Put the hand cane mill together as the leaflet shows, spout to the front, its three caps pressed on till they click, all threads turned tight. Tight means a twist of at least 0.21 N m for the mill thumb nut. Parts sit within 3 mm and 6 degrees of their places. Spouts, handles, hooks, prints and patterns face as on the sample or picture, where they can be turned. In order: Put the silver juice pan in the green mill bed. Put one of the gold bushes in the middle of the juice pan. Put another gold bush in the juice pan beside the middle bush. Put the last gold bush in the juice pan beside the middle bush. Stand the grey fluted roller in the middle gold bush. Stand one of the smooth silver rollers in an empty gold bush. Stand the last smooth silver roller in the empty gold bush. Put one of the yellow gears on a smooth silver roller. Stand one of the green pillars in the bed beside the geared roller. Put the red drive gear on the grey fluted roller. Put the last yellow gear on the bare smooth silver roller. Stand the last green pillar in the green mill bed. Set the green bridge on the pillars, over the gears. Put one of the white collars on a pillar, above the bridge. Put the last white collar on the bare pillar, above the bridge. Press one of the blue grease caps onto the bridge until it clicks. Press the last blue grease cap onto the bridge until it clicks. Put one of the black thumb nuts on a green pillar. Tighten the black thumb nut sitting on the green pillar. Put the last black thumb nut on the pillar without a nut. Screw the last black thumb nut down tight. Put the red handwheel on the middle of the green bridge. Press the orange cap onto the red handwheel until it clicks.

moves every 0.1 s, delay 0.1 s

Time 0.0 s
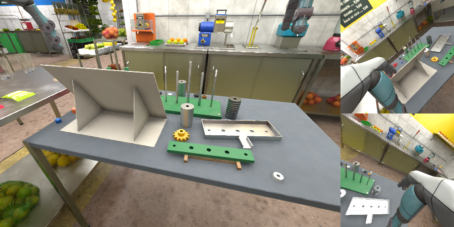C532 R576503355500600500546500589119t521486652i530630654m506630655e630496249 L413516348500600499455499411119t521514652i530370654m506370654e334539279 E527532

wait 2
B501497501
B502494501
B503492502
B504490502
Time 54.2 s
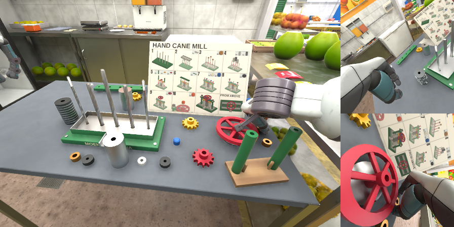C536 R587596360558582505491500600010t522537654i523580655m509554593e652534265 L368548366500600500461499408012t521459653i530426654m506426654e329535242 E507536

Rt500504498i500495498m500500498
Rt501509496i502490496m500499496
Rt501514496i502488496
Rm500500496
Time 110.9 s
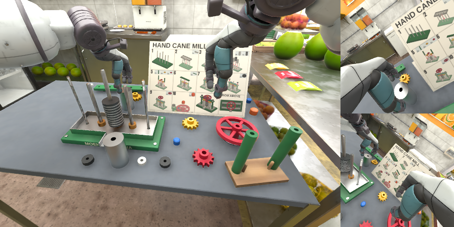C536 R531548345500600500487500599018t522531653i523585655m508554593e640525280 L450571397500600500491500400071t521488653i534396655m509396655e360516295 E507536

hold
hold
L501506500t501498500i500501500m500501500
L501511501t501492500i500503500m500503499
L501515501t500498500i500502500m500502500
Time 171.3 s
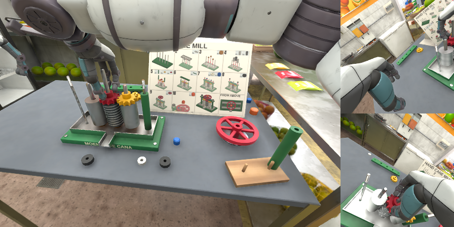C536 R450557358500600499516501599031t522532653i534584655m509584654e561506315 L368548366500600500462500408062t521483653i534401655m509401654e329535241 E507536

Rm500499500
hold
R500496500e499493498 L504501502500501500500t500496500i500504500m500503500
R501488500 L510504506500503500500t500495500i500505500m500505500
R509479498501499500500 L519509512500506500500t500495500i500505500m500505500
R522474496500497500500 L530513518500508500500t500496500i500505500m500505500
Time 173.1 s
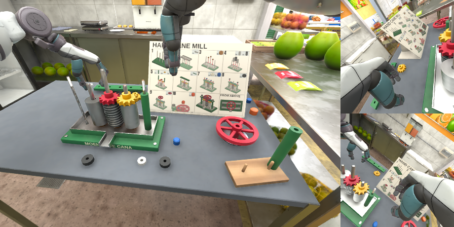C536 R508535349499600501496499600031t522532653i534584655m509584654e622506291 L424573400500600500419500441043t522474654i533411655m509410654e354524289 E508536

R545523494499495499500e540523473 L543519526500512500500
R542522494500496500500e539521470 L543518526501512500500
R534519494500497500500 L541518524501511500500
R523513496499498500500 L538516523501510500500
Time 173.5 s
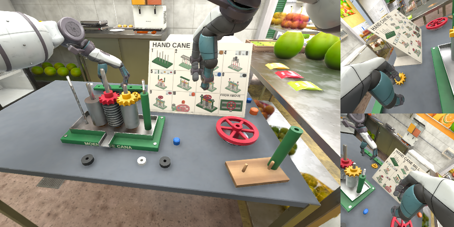C536 R527544346500600501489499599031t522532653i534584655m509584654e638515279 L442581411500600499410500457043t522474654i533411655m509410654e370526306 E507536

R512507498499498500500 L531514519500508500500
R504503499500499500500 L521511513500506500500
L512505507501504500500
hold
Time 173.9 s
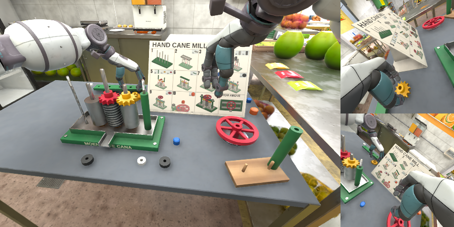C536 R532547345500600501487499599031t522532653i534584655m509584654e641517276 L454586419500600499405500468043t522474654i533411655m509410654e380528314 E508536

L500500500
hold
hold
hold
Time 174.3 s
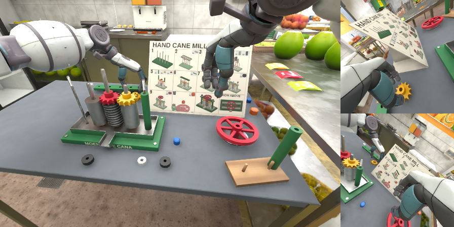C536 R532547345500600501487499599031t522532653i534584655m509584654e641517276 L455586419500600500405500468043t522474654i533411655m509410654e381529314 E507536

hold
R500500500
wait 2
L501507500500498500500t500496500i500503500m500503500
L502515500t500495499i500501500m500502500
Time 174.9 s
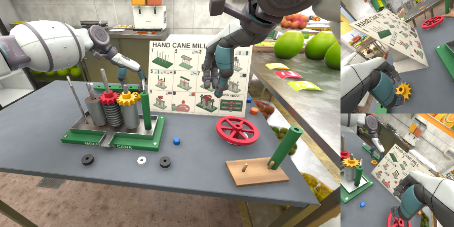C536 R532547345500600501487499599031t522532653i534584655m509584654e641517276 L455586419500600500405500468043t522474654i533411655m509410654e380529314 E507536

L501518500500498500500t501486497i500506499m500506498
L500514501t500499500i500502500m500502500
L499508500t500495499i500503499m500503499
L500503500t500488497i499506499m500506499
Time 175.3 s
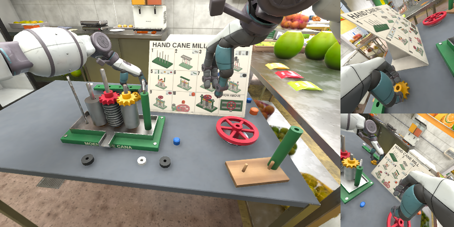C536 R532547345500600501487499599031t522532653i534584655m509584654e641517276 L455593419500600500406500466030t522466653i533415654m509415654e380531314 E507536

Lt499504501i500499501m500500501
Lm500498501
Lt499508502m500498501
Lt500502500m500504500
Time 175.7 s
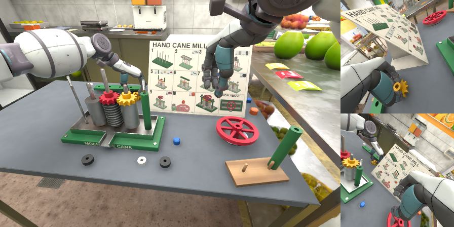C536 R532547345500600501487499599031t522532653i534584655m509584654e641517276 L455593419500600500406500466032t521468653i533415655m509415654e380531314 E507536

Lm500508500
Lm500510500
Lt501497500i500502500m500499500
Lt501488498i500506499m500502498
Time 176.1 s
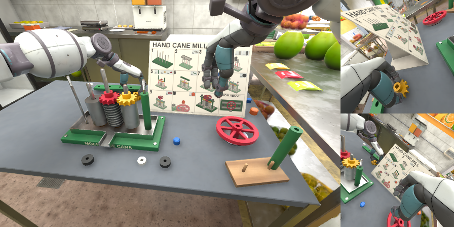C536 R532547345500600501487499599031t522532653i534584655m509584654e641517276 L455593419500600500406500466029t521468653i533415655m509422655e380531314 E507536

Lt502480495i499510497m500505496
Lt502477493i499512496m499509496
Lt502482494i499509497
Lt502482495i499509498m499509497
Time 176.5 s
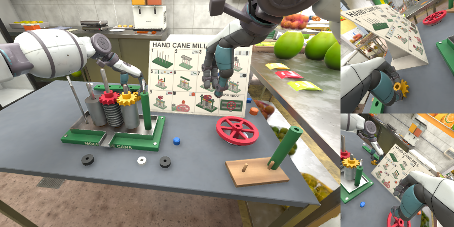C536 R532547345500600501487499599031t522532653i534584655m509584654e641517276 L455593419500600500406500466018t522460652i533420653m509422653e380531314 E507536

hold
hold
Lt502482494i499510497
hold
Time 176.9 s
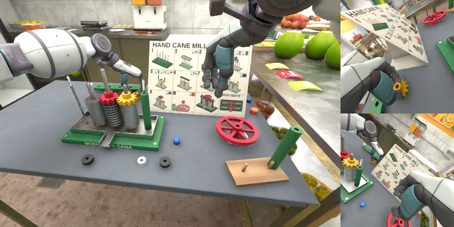C536 R532547345500600501487499599031t522532653i534584655m509584654e641517276 L455593419500600500406500466018t522459652i533420654m508422653e380531314 E507536

L500494499
L500485499
L497472491500496500500
L493462480500491500500
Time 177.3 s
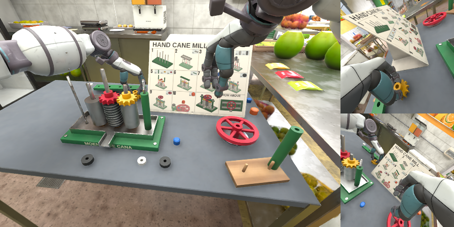C536 R532547345500600500487500599031t522532653i534584655m509584654e641517276 L455588417500600500407500463018t522459652i534420654m508422653e378528312 E507536

L490457470500487500500
L488457465500485500500
L488459463500484500500e467480466
L488459463500484499500
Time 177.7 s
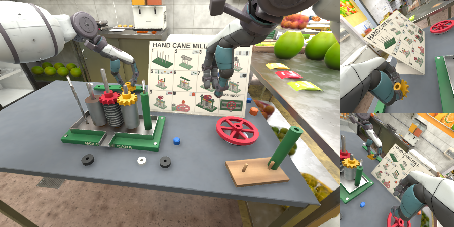C536 R532547345500600501487499599031t522532653i534584655m509584654e641517276 L450570404499600500417499444018t522459652i534420654m508422653e364517299 E507536

L488459464500484499500
L488459464500484500500
L488459463499484500500
L488459463499484500500
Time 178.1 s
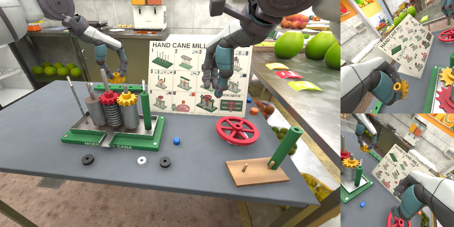C536 R532547345500600501487499599031t522532653i534584655m509584654e641517276 L445553388500600500433500426018t522459652i534420654m508422653e353510284 E507536

L486464460499484500500e481495470
L485471456499484500500
L484481454499484500500
L485489454500485500500
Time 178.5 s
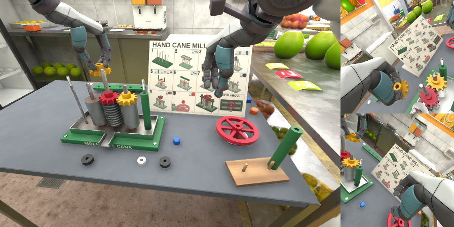C536 R532547345500600501487499599031t522532653i534584655m509584654e641517276 L439540369500600500453500412018t522459652i534420654m508422653e344509269 E507536

L489500465499489500500
L493508480499494500500
L497509493
L500504499
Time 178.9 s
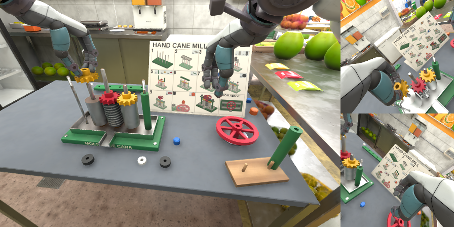C536 R532547345500600501487499599031t522532653i534584655m509584654e641517276 L435542359500600501463500407018t522459652i534420654m508422653e339513262 E508536

hold
hold
hold
hold
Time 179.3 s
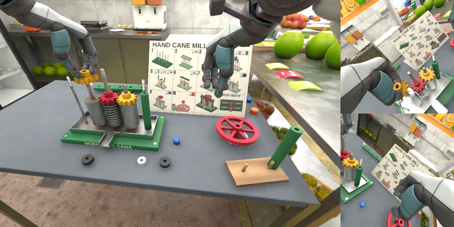C536 R532547345500600501487499599031t522532653i534584655m509584654e641517276 L435542359500600500463500407018t522459652i534420654m508422653e340513262 E507536

hold
hold
L500500499500502500500
L499502498500504500500
L499503499500504500500
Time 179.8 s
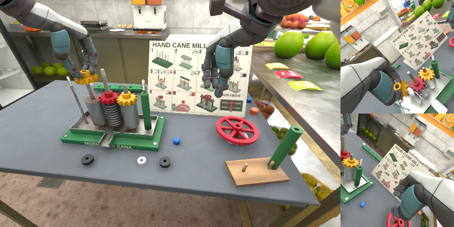C536 R532547345500600501487499599031t522532653i534584655m509584654e641517276 L435543358500600500460500408018t522459652i534420654m508422653e339513262 E508536

L499503499500503500500
L500503499
L500503500
L500503500t501482494m500509497
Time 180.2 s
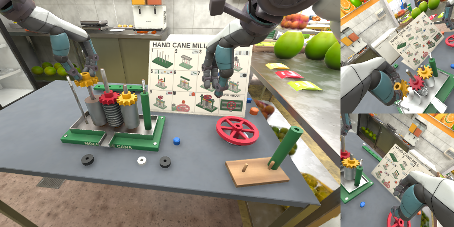C536 R532547345500600501487499599031t522532653i534584655m509584654e641517276 L435545358500600500458500409018t522459652i534420654m508422653e339514261 E507536

L500503500
hold
hold
hold
L500505500
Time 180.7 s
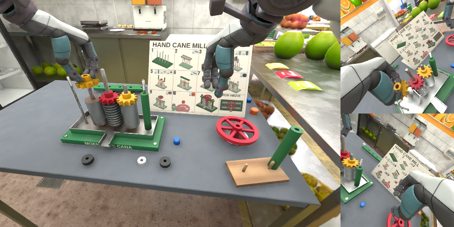C536 R532547345500600501487499599031t522532653i534584655m509584654e641517276 L435546358500600500458500409018t522459652i534420654m509422654e339515261 E507536

L500512500
L500520500
L500523499e498511500
L500521499
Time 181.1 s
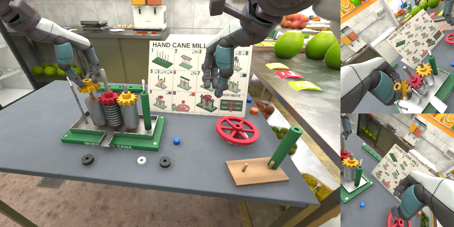C536 R532547345500600501487499599031t522532653i534584655m509584654e641517276 L435552358500600500458500409018t522459652i534420654m509423654e338518261 E507536

L500515500
L500508500
L500504500
hold
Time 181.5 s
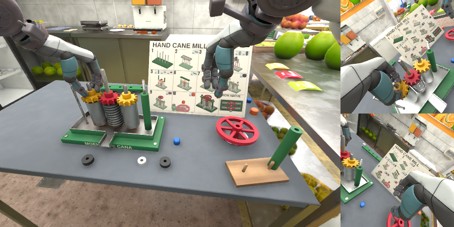C536 R532547345500600501487499599031t522532653i534584655m509584654e641517276 L435558358500600500458500409018t522459652i534420654m509423654e337520261 E507536

L500500500
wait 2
Lt500491497i499505499m500505498
Lt501500500i500501500m500501500
Lt500501500i500499500m500499500
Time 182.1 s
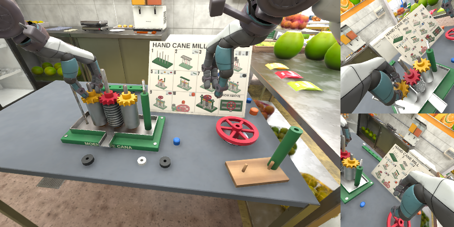C536 R532547345500600501487499599031t522532653i534584655m509584654e641517276 L435559358500600500458500409019t522461652i534420654m509422654e337520261 E507536

hold
Lt499500500i500499500m500499500
Li500499500m500499500
R502500499t500498500i500501500m500502500 L500498500t500502500i500497500m500497500
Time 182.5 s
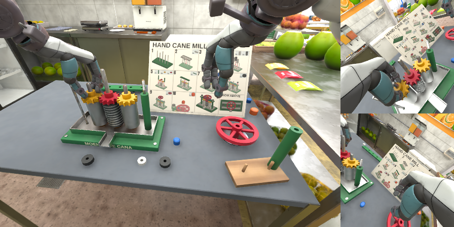C536 R532547345500600501487499599031t522532653i534584655m509584654e641517276 L435559358500600500458500409022t522462653i534418654m509421654e337520261 E507536

R508500495500498500500t500495500i500504500m500505500 L500491500i500498500
R516500489500494500500 L497481500i500499500
R528499481500490500500 L488470501t500502500m500498500
R539499475500487500500e534512455 L476464502500499500500t500503500
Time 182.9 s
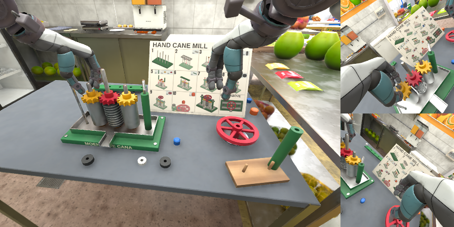C536 R539547340500600501479499598040t521528653i534588655m509588654e648520268 L433551358500600500458500409026t522464652i534417654m509418654e337518260 E507536

R544499471499485500500e535513445 L463468503e494504487
R546500469499484500500e533515441 L454476505t500503501e493510486
R546502469499483500500e528519439 L447489506499499500500e492515484
R545504470499483500500e525517440 L445498507e492516484
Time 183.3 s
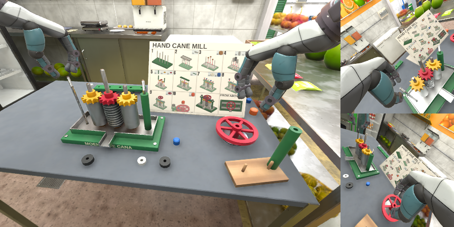C536 R558547328500600501456499590041t521527653i534588655m509589654e662527244 L414540361501600500459500409030t522468653i534417654m509417654e334522253 E507536

R542511473499484500500e519517444 L445504507500499501500
R537517476499485500500e515515448 L445506506500499501500
R527517483498489500500 L446509506
R516514490499493500500 L446511507500499501500
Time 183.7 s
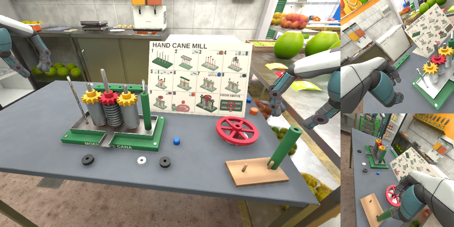C536 R574553317500600501438499579041t521527653i534588655m509589654e669533222 L390543363501600500460500408031t522468653i534417654m509417654e331529246 E507536

R507508496499496500500 L448513507
L454512506500499501500
L465508504
L478505503500499500500
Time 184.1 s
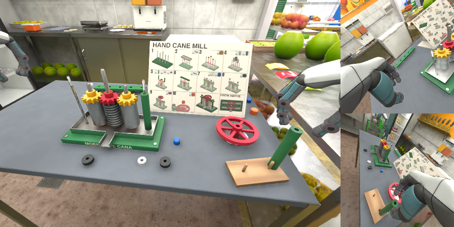C536 R576555316500600500435500576041t521527653i534588655m509589654e670534219 L371548365501600500461500408031t522468653i534417654m509417654e330533242 E507536

L490502501
hold
L500500500500500501500
hold
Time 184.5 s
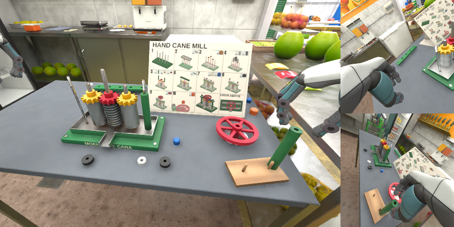C536 R576555316500600500436500576041t521527653i534588655m509589654e669534219 L368548366500600500461500408031t522468653i534417654m509417654e329534241 E508536

R500501500t500503500i500497500m500498500
R500505500t500502500i500499500m500499500
R501509500t500508499i500496499m500497499
R501513501t500501500i500498500m500499500
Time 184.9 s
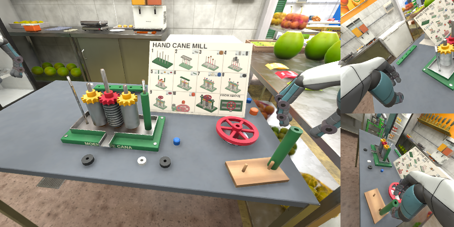C536 R576557316500600500436500576036t521530653i534586655m509587654e670535219 L368548366500600500461500408031t522468653i534417654m509417654e329534241 E507536

R501514500t500502500i500498500m500499500
R501513500t501509498i499494499m500495499
R500509500t500499500i499500500m500498500
R500505500i500501500
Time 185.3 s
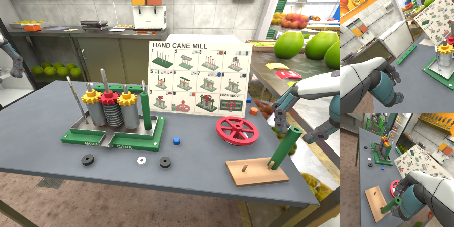C536 R576563316500600500436500576025t522537652i533581654m509583654e670536218 L368548366500600500461500408031t522468653i534417654m509417654e329534241 E507536

Rt499495501
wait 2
Rt500503500i500497500m500497500
Rt500506500i500493500m500494500
Rt500509500i500490500m500491500
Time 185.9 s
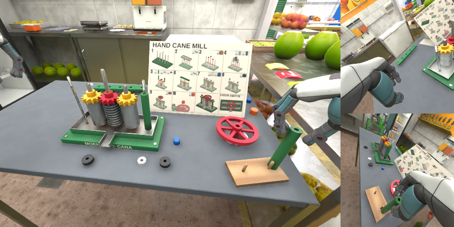C536 R576563316500600500436500576027t521534653i534581655m509582654e670536217 L368548366500600500461500408031t522468653i534417654m509417654e329534241 E507536

Rt500511500i500489500m500489500
Rt500502500i500499500m500499500
Rt501510497i499497498m500498498
Rt502519493i498493496m499494496
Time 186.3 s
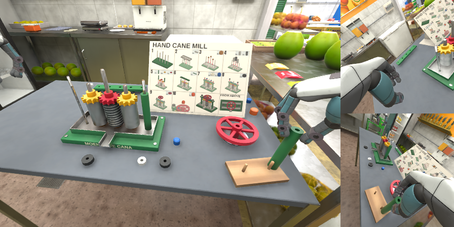C536 R576563316500600500436500576018t521539653i534577655m509577654e670536217 L368548366500600500461500408031t522468653i534417654m509417654e329534241 E507536

Rt503521492i498490496m499491495
Rt502522493i498487496m499488496
Ri498486496
Rt501521493m500489496
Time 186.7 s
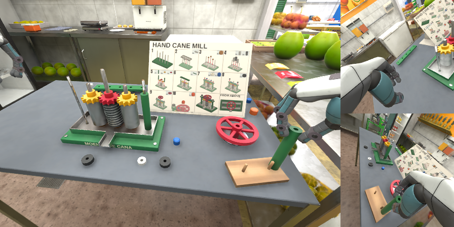C536 R576563316500600500436500576014t522541652i534576654m509576654e670536217 L368548366500600500461500408031t522468653i534417654m509417654e329534241 E507536

R500500500t501522492m500489495
Rt501523492
R500495500t501524491
R500487500
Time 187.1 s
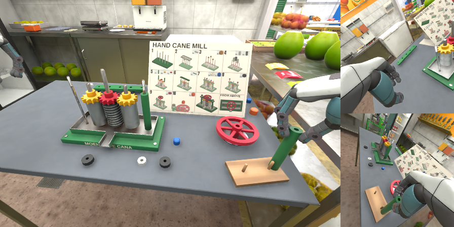C536 R576562316500600500436500576014t522541653i534575654m509575654e670536217 L368548366500600500461500408031t522468653i534417654m509417654e329534241 E507536

R498474500
R494461500
R481460500500501500500e495484525
R464471500500502499500e492482536
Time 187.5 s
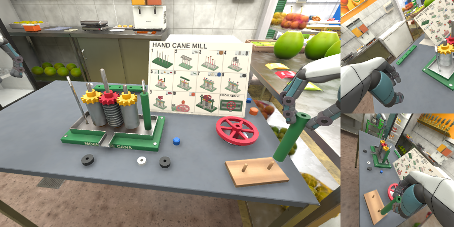C536 R573549316500600500436500577014t522541652i534576654m509576654e668532224 L368548366500600500461500408031t522468653i534417654m509417654e329534241 E507536

R451481500500503499500e488483543
R447485501500503500500e484483548
R447486501500502500500e481482549
R447486500500502500500e479480548
